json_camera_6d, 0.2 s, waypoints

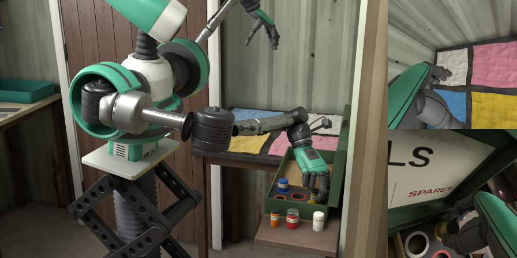R 343 182 1307, 3 94 34, 36 31 -88, 18, tips 15 28 125, 24 61 126, 6 62 125, -10 42 56, -22 41 51. L 257 -324 1781, -16 94 29, -96 -9 -26, 96, tips 15 12 123, 21 -106 124, 4 -106 125, -13 -107 122, -28 -104 102. Base. Camera 1487, -3 -94 -34
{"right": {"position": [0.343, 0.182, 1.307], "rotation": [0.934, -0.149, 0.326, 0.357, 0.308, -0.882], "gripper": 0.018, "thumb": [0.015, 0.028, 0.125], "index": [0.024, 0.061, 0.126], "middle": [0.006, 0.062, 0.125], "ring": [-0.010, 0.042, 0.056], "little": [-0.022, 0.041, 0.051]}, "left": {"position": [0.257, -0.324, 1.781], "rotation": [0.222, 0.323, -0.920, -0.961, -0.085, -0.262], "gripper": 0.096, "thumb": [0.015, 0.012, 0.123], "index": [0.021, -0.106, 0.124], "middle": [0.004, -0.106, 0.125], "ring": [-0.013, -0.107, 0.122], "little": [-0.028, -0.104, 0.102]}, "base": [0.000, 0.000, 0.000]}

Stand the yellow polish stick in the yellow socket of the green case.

{"right": {"position": [0.343, 0.190, 1.310], "rotation": [0.934, -0.149, 0.326, 0.357, 0.308, -0.882], "gripper": 0.004, "thumb": [0.017, 0.044, 0.121], "index": [0.022, 0.051, 0.123], "middle": [0.006, 0.056, 0.122], "ring": [-0.010, 0.042, 0.056], "little": [-0.021, 0.041, 0.052]}, "left": {"position": [0.257, -0.324, 1.781], "rotation": [0.222, 0.323, -0.920, -0.961, -0.085, -0.262], "gripper": 0.096, "thumb": [0.015, 0.012, 0.123], "index": [0.021, -0.106, 0.124], "middle": [0.004, -0.106, 0.125], "ring": [-0.013, -0.107, 0.122], "little": [-0.028, -0.104, 0.102]}, "base": [0.000, 0.000, 0.000]}
